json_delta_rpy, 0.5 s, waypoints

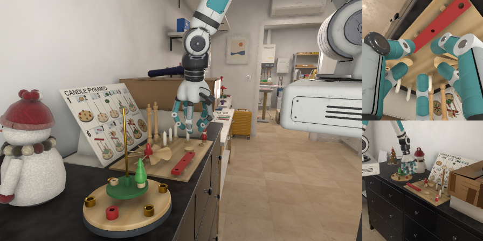R 440 26 1120, 12 -18 -98, 99 0 13, 42, tips 0 -29 147, 28 -9 147, 17 23 147, -17 24 147, -28 -9 147. Base. Camera 113 638 1291, 50 -84 -22, -86 -52 0

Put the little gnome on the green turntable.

{"arm": {"position": {"x": 40.6, "y": -120.5, "z": -21.2}, "rotation": {"roll": -3.2, "pitch": -2.8, "yaw": -17.1}, "thumb": {"thumb_x": 0.0, "thumb_y": -0.3, "thumb_z": -0.8}, "index": {"index_x": -0.1, "index_y": 0.1, "index_z": 0.0}, "middle": {"middle_x": -0.1, "middle_y": 0.0, "middle_z": 0.0}, "ring": {"ring_x": 0.1, "ring_y": -0.1, "ring_z": 0.0}, "little": {"little_x": -0.9, "little_y": -0.8, "little_z": -0.7}}}
